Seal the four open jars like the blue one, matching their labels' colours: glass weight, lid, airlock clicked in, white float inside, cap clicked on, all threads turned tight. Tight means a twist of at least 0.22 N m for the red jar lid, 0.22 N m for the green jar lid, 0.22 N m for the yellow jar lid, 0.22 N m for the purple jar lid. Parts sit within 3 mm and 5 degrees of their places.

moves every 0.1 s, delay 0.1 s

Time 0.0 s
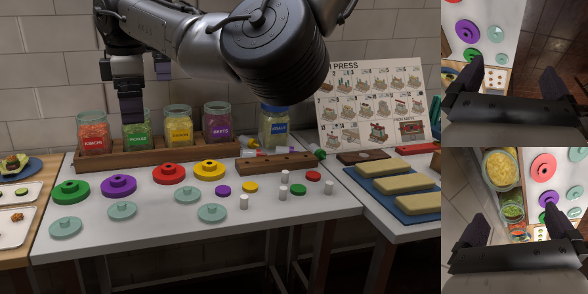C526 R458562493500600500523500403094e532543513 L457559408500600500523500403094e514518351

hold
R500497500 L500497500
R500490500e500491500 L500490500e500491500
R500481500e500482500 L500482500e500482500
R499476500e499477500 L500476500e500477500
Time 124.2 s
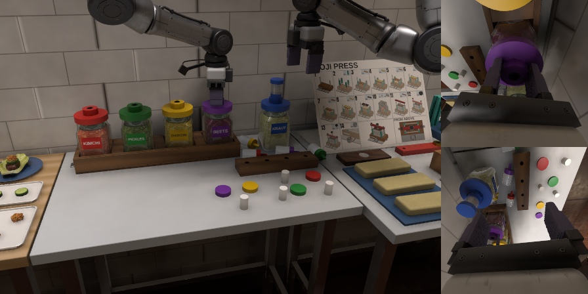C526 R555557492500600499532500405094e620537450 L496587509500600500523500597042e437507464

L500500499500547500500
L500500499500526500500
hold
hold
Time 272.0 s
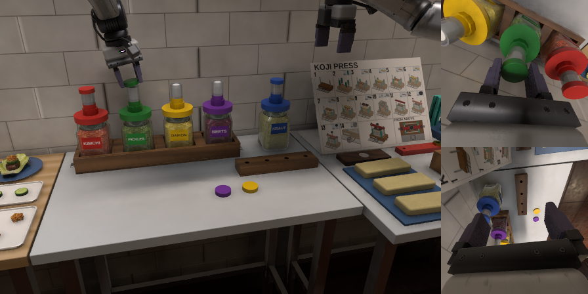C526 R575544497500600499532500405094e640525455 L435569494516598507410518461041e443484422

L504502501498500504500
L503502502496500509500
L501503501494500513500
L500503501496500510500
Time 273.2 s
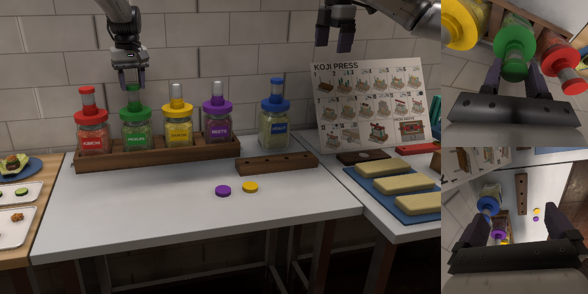C526 R575544497500600499532500405094e640525455 L435572495500600500408500461041e444486424

L500511500500500500500
hold
L500506500
L501502500
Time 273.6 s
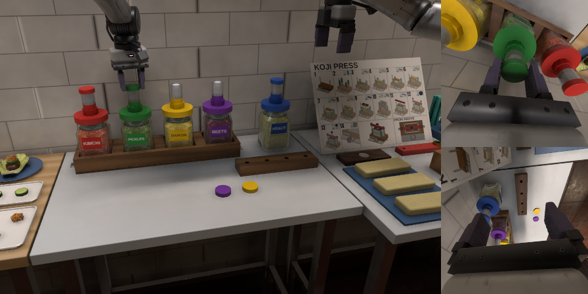C526 R575545497500600499532500405094e640525455 L435572495500600500408500461041e444486424

L500500500
L500498500
hold
hold
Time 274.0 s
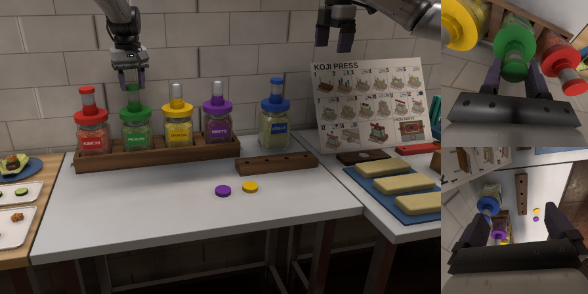C526 R575544497500600499532500405094e640525455 L435572495500600500408500461041e444486424

hold
L500500500
hold
hold
hold
L500500500500500500513
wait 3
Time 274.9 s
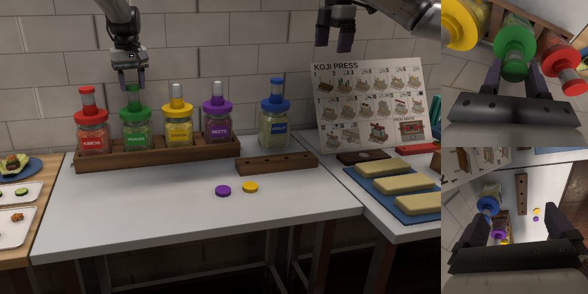C526 R575544497500600499532500405094e640525455 L435572495501600500408501461050e444486424

hold
hold
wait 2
L500490500
L503481498
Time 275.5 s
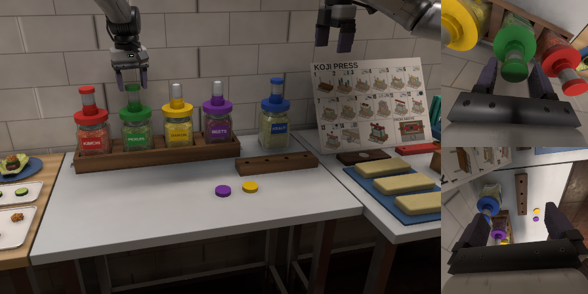C526 R575544497500600499532500405094e640525455 L436571495501600500408501461054e444486423

L517479490
L536484481
L550495474
L555507472
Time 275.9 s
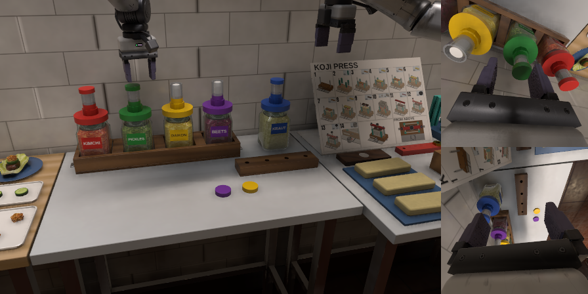C526 R575544497500600499532499405094e640525455 L448564488500600500408500461054e443480415

L556515471
L556519471
L555521471
L555524472
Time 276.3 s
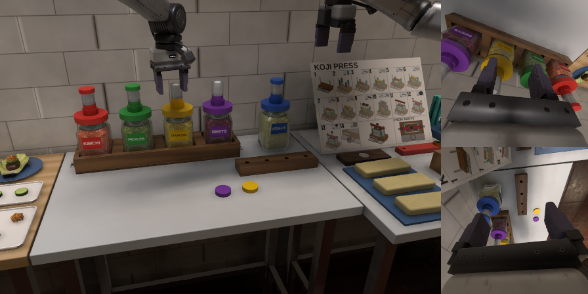C526 R575544497500600499532499405094e640525455 L472572475500600500408500461054e447484409

L553526473
L552529473
L550531473e522527494
L549534474e525528495
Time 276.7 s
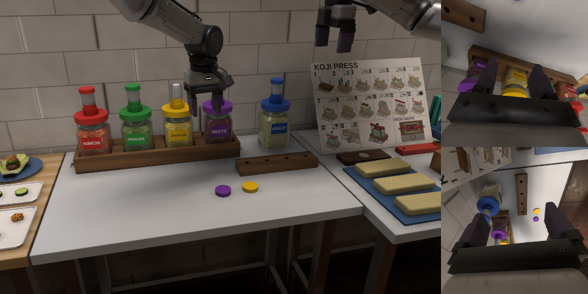C526 R575545497500600499532499405094e640526455 L494584464500600500408500461054e455495405

L547537476e529530495
L545540477e532530496
L539546479
L532549482
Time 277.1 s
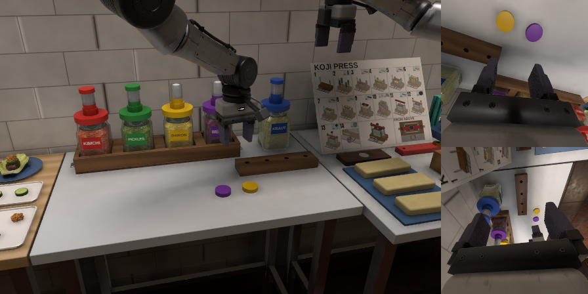C526 R575544497500600499532500405094e640526455 L512601454500600500408500461054e468508404

L522543489
L512533495
L503518498
L500506499
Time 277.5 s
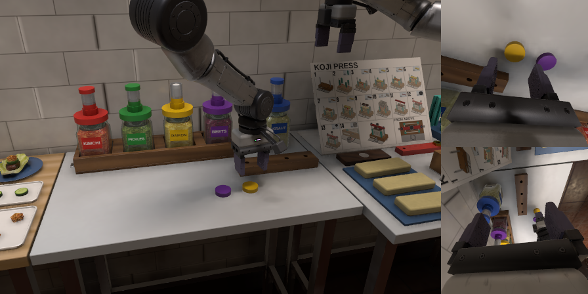C526 R575544497500600499532500405094e640526455 L519616451500600500408500461054e478515405

hold
hold
hold
hold
L499510500
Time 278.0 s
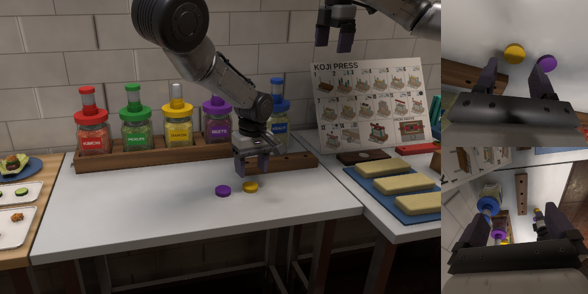C526 R575544497500600499532500405094e640526455 L519616451500600500408500461054e478515405

L499520500
L501525500
L501524500e511510511
L500519500e508508510
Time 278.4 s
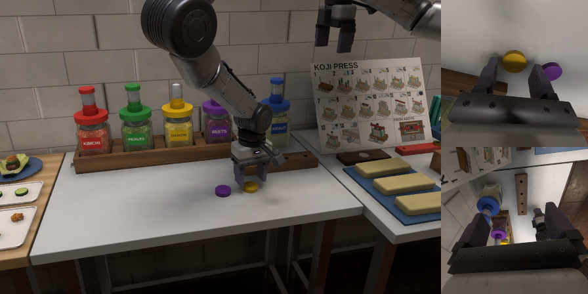C526 R575544497500600499532500405094e640526455 L519625450500600500408500461054e482519408

L499513501
hold
hold
hold
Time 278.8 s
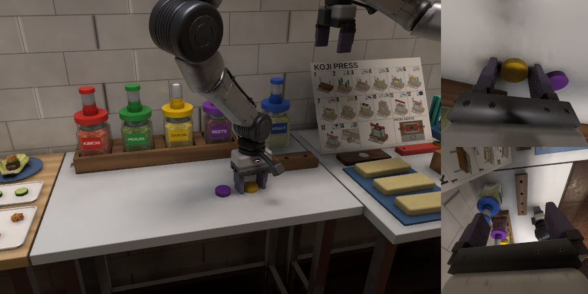C526 R575544497500600499532500405094e640526455 L519628451500600500408500461054e484520410

hold
L500500499500500500478
hold
hold
hold
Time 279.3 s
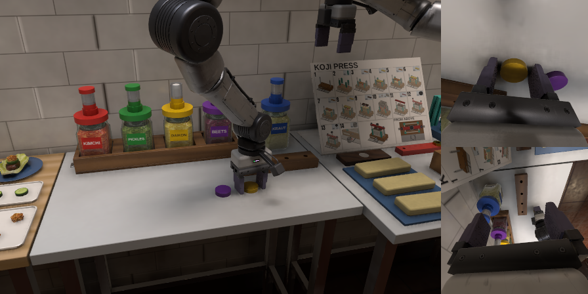C526 R575544497500600499532500405094e640526455 L519628450500600500408500461051e484520410

hold
hold
L500499501
L500490501
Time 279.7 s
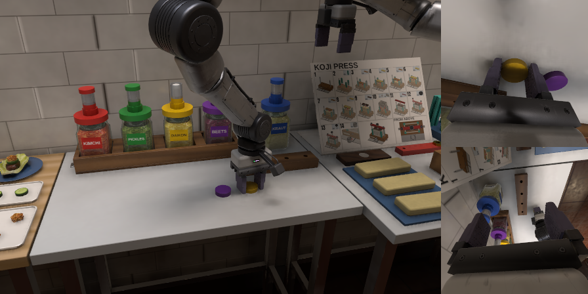C526 R575544497500600499532500405094e640526455 L519628451500600500408500461041e484520410

L500480500
L500471499
L499465501
L495457505
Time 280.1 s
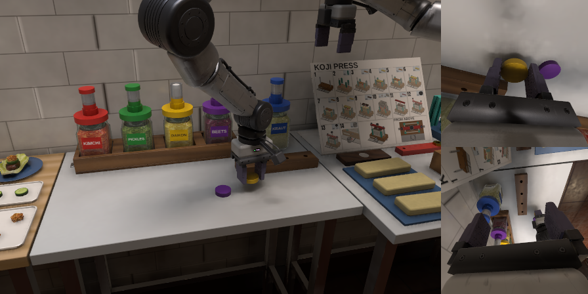C526 R575544497500600499532500405094e640526455 L518617451500600500408500461041e478516405

L490450509500499499500e472478494
L482447516500499498500
L475449524501500498500
L470452529501500497500
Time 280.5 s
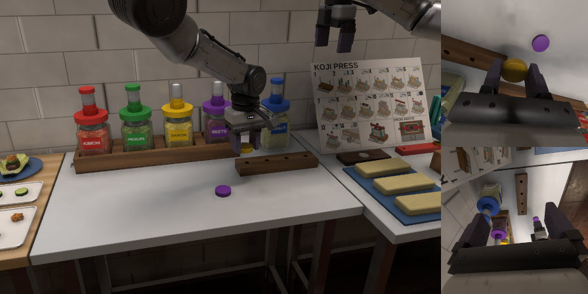C526 R575544497500600499532500405094e640525455 L512595457502600501408502460041e466506404

L466456532501500497500
L463459534501500497500
L462462536501500497500
L461465537502500497500
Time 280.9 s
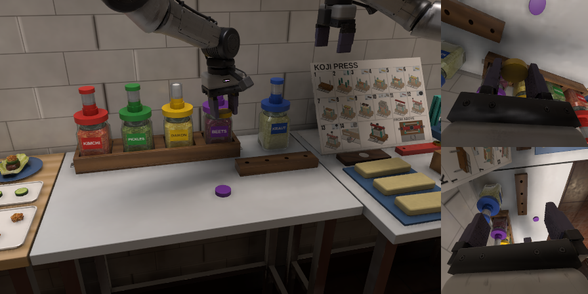C526 R575544497500600499532500405094e640525455 L497578471507600502409507460041e454495408

L460468538
L459471539501500498500
L458475540501500497500e485485520
L455481541501500497500
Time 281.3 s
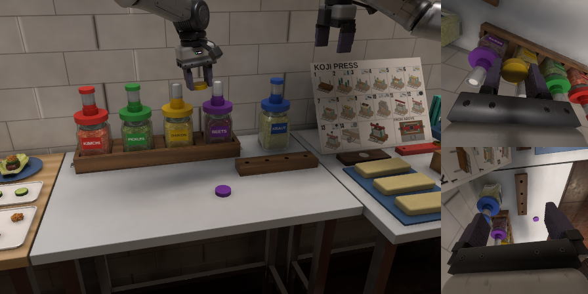C526 R575544497500600499532500405094e640525455 L480565488510599504409511461041e447488415

L456488540501500498500
L468502531501500499500
L480513519
L491512508
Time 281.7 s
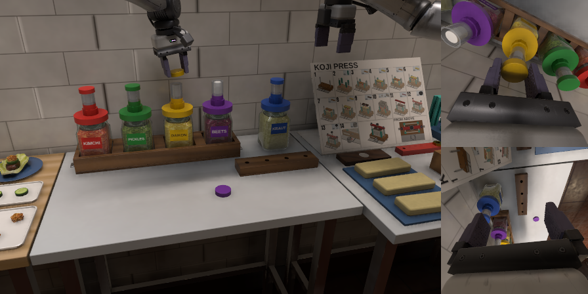C526 R575544497500600499532500405094e640525455 L465565501513599505409514461041e446489424

hold
L500501500
hold
hold
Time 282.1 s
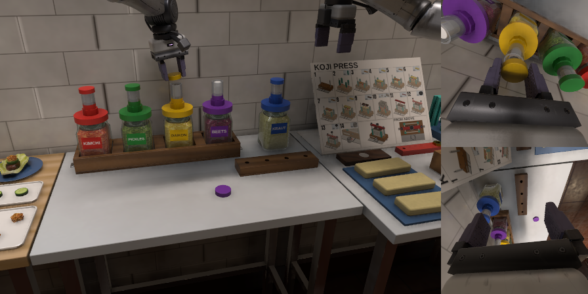C526 R575544497500600499532500405094e640525455 L465566502512599505409513461041e446490424

hold
L500505500501500498500
L501509499502500496500
L501510499
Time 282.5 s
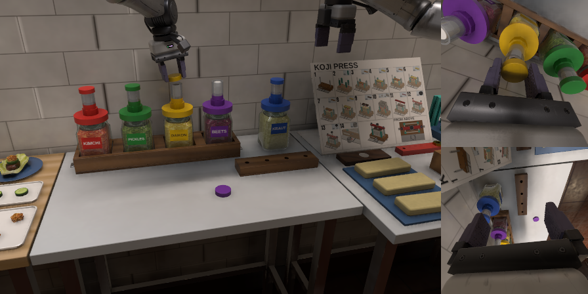C526 R575544497500600499532500405094e640525455 L465568501515599506409516461041e447490424

L501507500
L503504502499500501500
L504502502498500504500
L503502501496500510500
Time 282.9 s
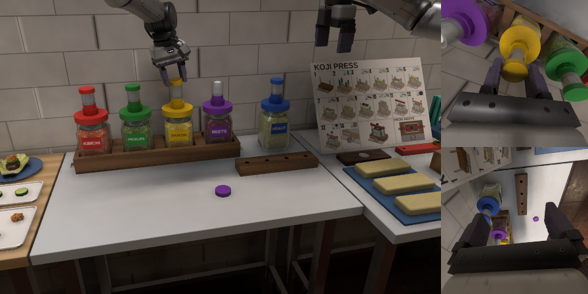C526 R575544497500600499532500405094e640525455 L466570502513599505409515461041e448492425

L501503500494500514500
L500502501496500510500
hold
L500500500
